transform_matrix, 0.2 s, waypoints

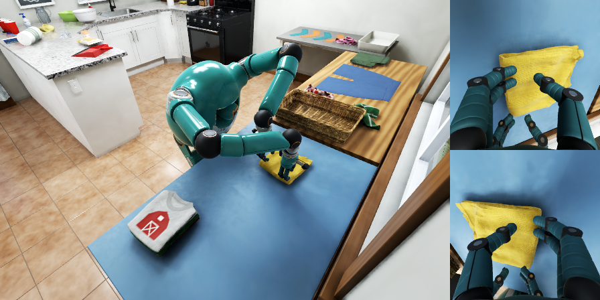R 553 -48 840, -1 24 -97, 0 -97 -24, 27, tips 0 -22 146, 12 21 147, -12 21 147. L 426 -16 849, 6 25 -96, 19 95 26, 27, tips 0 23 145, 12 -21 147, -12 -21 147. Base. Camera 813 -716 1574, -52 54 -66, 74 68 -3
right matrix: 1.000 -0.004 -0.009 0.553 -0.002 -0.970 0.245 -0.048 -0.010 -0.245 -0.970 0.840; gripper: 0.027; thumb: 0.000 -0.022 0.146; index: 0.012 0.021 0.147; middle: -0.012 0.021 0.147
left matrix: -0.980 0.190 0.064 0.426 0.200 0.946 0.254 -0.016 -0.012 0.262 -0.965 0.849; gripper: 0.027; thumb: 0.000 0.023 0.145; index: 0.012 -0.021 0.147; middle: -0.012 -0.021 0.147
base: 0.000 0.000 0.000

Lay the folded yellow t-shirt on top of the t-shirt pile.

right matrix: 1.000 -0.011 -0.008 0.551 -0.008 -0.969 0.245 -0.054 -0.010 -0.245 -0.969 0.837; thumb: 0.000 -0.023 0.146; index: 0.012 0.022 0.147; middle: -0.012 0.022 0.147
left matrix: -0.980 0.190 0.065 0.425 0.201 0.947 0.252 -0.033 -0.014 0.260 -0.966 0.842; thumb: 0.000 0.023 0.146; index: 0.012 -0.022 0.147
